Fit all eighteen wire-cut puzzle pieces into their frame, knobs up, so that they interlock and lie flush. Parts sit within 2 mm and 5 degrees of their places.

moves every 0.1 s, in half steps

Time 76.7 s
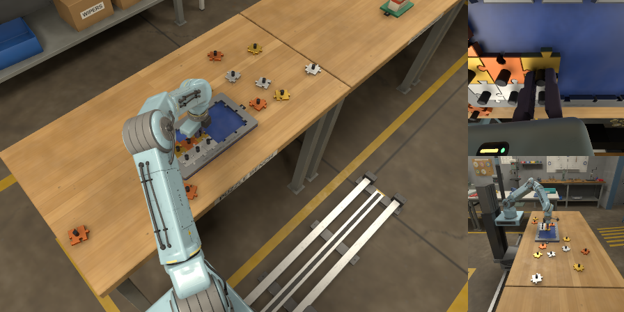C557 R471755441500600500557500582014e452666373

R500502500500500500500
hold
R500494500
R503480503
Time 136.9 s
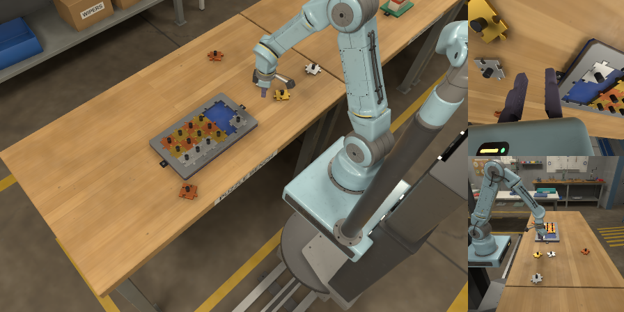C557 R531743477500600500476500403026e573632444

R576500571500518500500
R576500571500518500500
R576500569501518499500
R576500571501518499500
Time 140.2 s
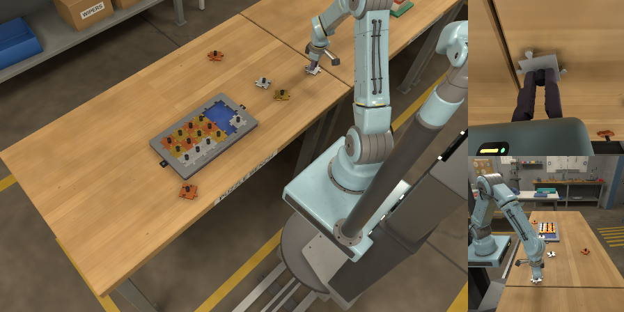C557 R581757525500600500442500418013e594645474

hold
hold
hold
R500488500
R499472499
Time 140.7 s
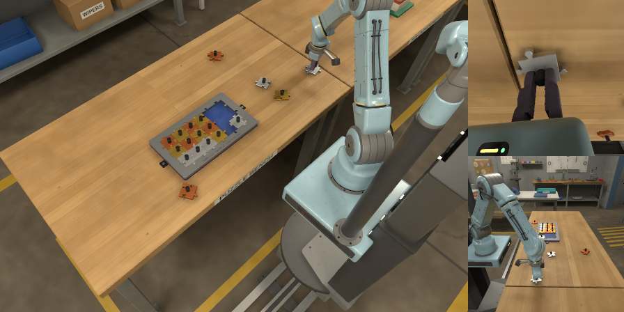C557 R581756525500600500442500418013e594645473

R486450492
R470432482
R446438469500502500500
R427458457500504500500
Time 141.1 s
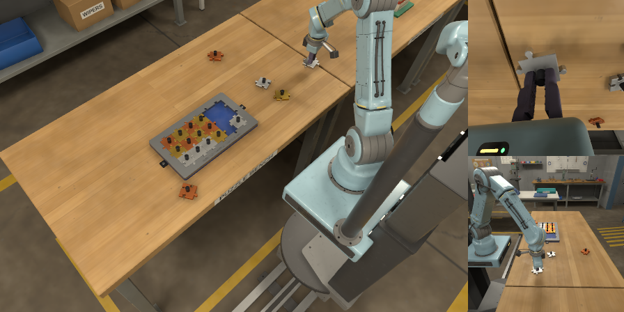C557 R575744521500600500442500419013e592638464

R416480451500506500500
R415492450500506500500
R413498449500506500500
R413500449500506500500
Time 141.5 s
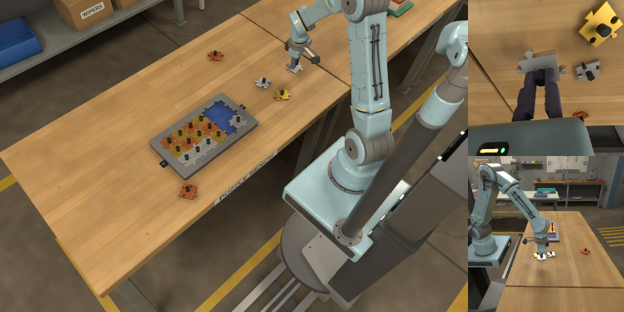C557 R556742509500600500438500421013e582636457

R413498449500506500500
R413498449500506500500
R413498449500506500500
R413498449500506500500
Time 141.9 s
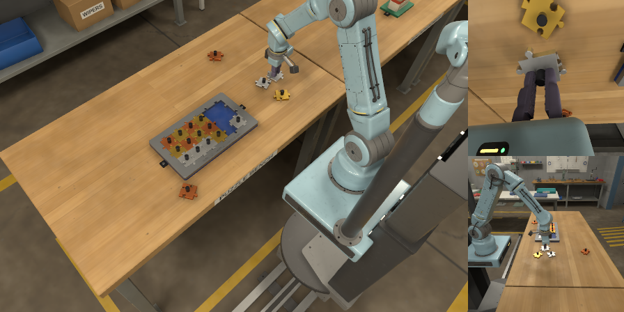C557 R537742498500600500435500424013e573635452

R413500449500506500500
R413500449500506500500
R415500450500506500500
R413498449500506500500
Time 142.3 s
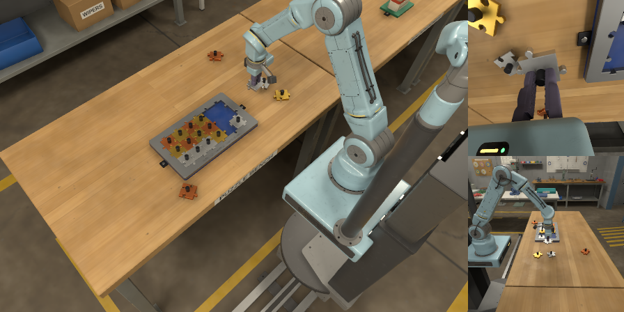C557 R518742487500600500431500428013e563637447

R413498449500506500500
R413498449500506500500
R413500449500506500500
R413500449
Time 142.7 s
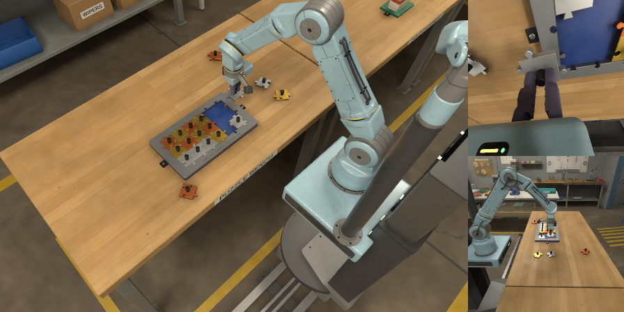C557 R499742475500600500428500431013e552641442

R417504450500504500500
R420510453501504501500
R436522462
R456534474500502500500
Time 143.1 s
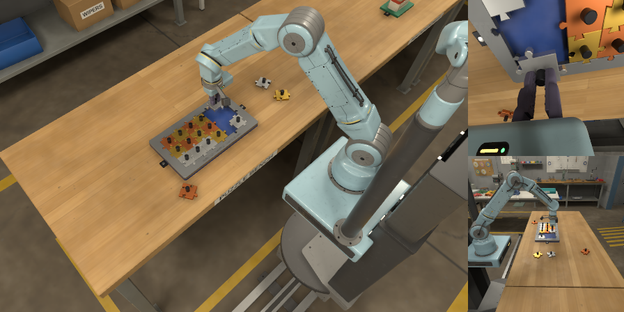C557 R482745465500600500426500432013e541646438

R479532487
R493522496
R500510500
hold
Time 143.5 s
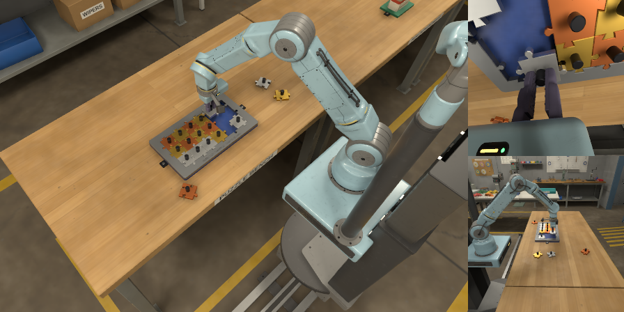C557 R479750463500600500426500433013e538650438

hold
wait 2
R501504499
R501506499
R500508500
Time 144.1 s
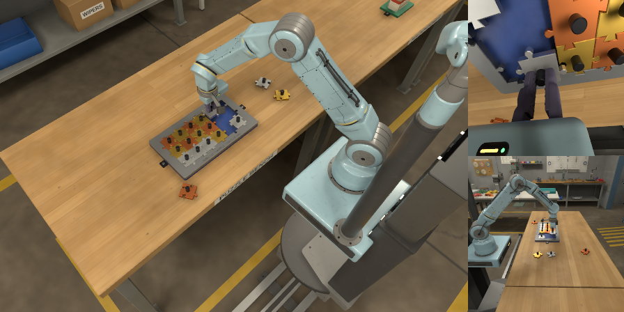C557 R479751463500600500426500433013e537650438

R500508500
R500508500
R501508499
R501508501
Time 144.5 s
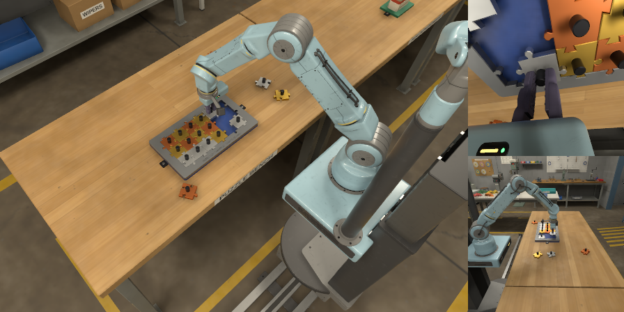C557 R479753463500600500426500433013e536651439

R501508501
R501508501500502500500
R501506499
hold
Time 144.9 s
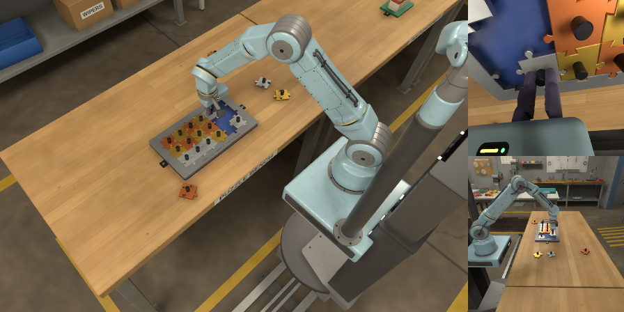C557 R479755463500600500425500433013e536652439

R503502500
hold
hold
R500498500500500500500
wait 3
R500500500500500500513
hold
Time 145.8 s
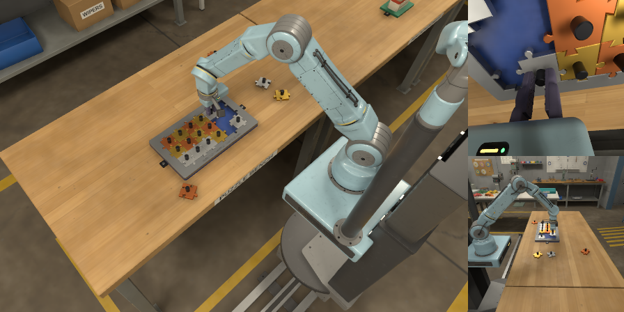C557 R479755463499600500425500433020e536652439

hold
hold
R500496500
R499486499
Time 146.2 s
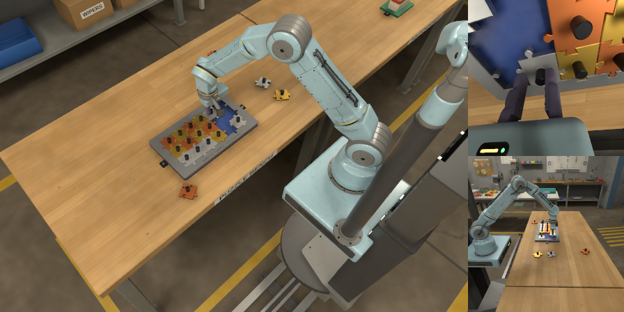C557 R479754463500600500425500434026e536652439

R497470492
R493452470501496499500
R487446448501492499500
R481460422500488500500
